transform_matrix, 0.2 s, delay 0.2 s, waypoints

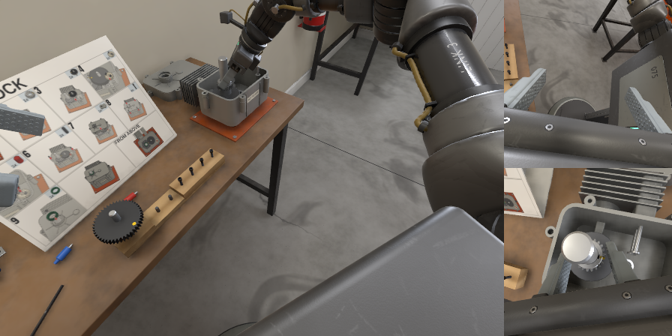R 734 -276 139, 35 46 -82, 80 -60 0, 49. L 332 69 380, -13 -81 -56, -96 -3 26, 110. Base. Camera 118 -36 523, 57 -30 -77, -47 -88 0
right matrix: 0.494 0.797 0.348 0.734 0.653 -0.605 0.456 -0.276 0.574 0.002 -0.819 0.139; gripper: 0.049
left matrix: 0.227 -0.965 -0.131 0.332 -0.579 -0.025 -0.815 0.069 0.783 0.261 -0.565 0.380; gripper: 0.110
base: 0.000 0.000 0.000

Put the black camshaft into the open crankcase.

right matrix: 0.494 0.796 0.350 0.734 0.653 -0.605 0.455 -0.276 0.574 0.004 -0.819 0.169
left matrix: 0.227 -0.965 -0.131 0.332 -0.579 -0.026 -0.815 0.068 0.783 0.261 -0.565 0.380
base: 0.000 0.000 -0.001
